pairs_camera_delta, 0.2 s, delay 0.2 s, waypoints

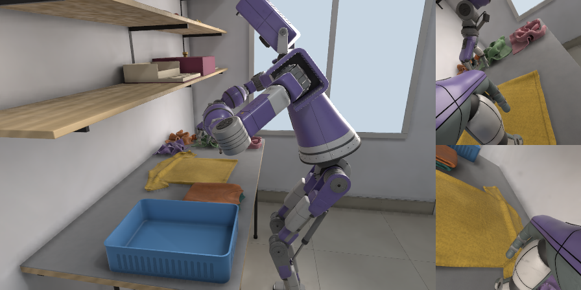R -80 -15 1577, -8 97 24, -73 11 -68, 21, tips 15 21 124, 15 72 125, 7 44 74, -10 40 66. L 11 16 1271, 4 95 32, 7 32 -95, 25, tips 15 -19 124, 15 -75 125, 7 -44 74, -10 -40 66. Base. Camera 569, -3 -95 -32

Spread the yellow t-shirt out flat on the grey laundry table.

R: position x=+66 y=+8 z=-41 rotation rx=+1.7 ry=-5.6 rz=-3.6 grip=-1 thumb thumb_x=+0 thumb_y=+0 thumb_z=+0 index index_x=+0 index_y=-1 index_z=+0 middle middle_x=+0 middle_y=+0 middle_z=+0 ring ring_x=+0 ring_y=+0 ring_z=+0 | L: position x=-2 y=+25 z=-25 rotation rx=+0.0 ry=+0.4 rz=+0.1 grip=-2 thumb thumb_x=+0 thumb_y=-1 thumb_z=+0 index index_x=+0 index_y=+1 index_z=+0 middle middle_x=+0 middle_y=+0 middle_z=+0 ring ring_x=-1 ring_y=+0 ring_z=+0 | base forward=+0 left=+0 turn_left=+0.0
